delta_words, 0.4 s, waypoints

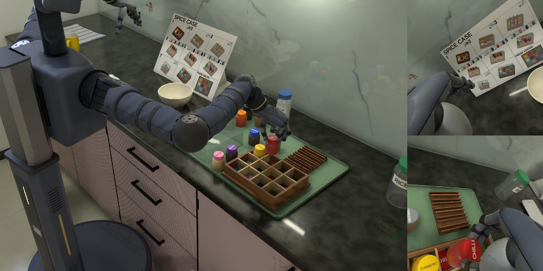R 229 816 1167, -1 100 0, 100 1 -7, 28, tips 15 25 124, 24 68 125, 6 68 125, -10 42 56, -22 41 51. L -302 626 1673, 0 100 0, -64 0 -77, 96, tips 15 12 123, 21 -106 124, 4 -106 125, -13 -107 122, -28 -104 102. Base. Camera 960, 0 57 82, 100 0 0

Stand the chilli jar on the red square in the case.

R right 1 down 28 near 2 tipaway 0 close 14t501517496i499493498m500492497r499501499l501499501 L right 1 B500500501
